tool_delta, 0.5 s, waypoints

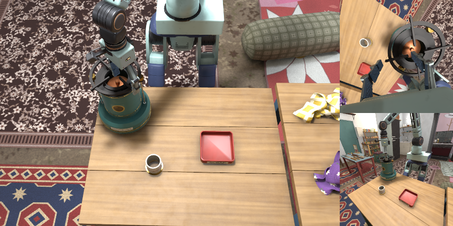R -172 844 640, 0 100 1, -69 0 73, 97. Base. Camera 1134, -2 86 52, 100 3 0

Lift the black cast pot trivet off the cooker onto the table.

R500501515500500500500 B500500500
